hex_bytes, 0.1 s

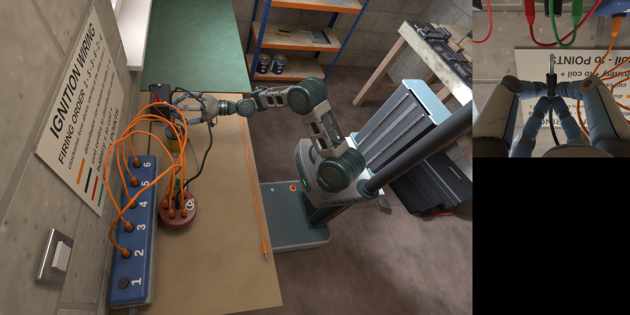R -136 652 631, -99 1 -12, 8 -70 -71, 15, tips 0 -20 156, 20 0 156, 0 14 159, -14 0 160. Base. Camera 1715, 11 83 55, 99 -14 0

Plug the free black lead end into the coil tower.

84E7B9800800800800FFF800800800800800800800800800800800800800800800
